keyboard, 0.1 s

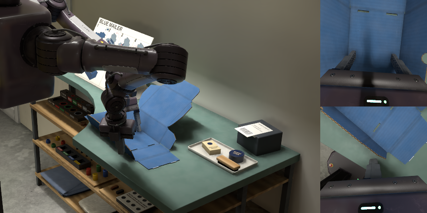R -108 854 1583, 10 97 23, 97 -5 -22, 0. L -100 884 1787, 21 93 -31, -84 0 -55, 90. Base. Camera 901, 1 40 92, 100 -3 0

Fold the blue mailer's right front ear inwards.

R> d12 r1 w15 L> x1
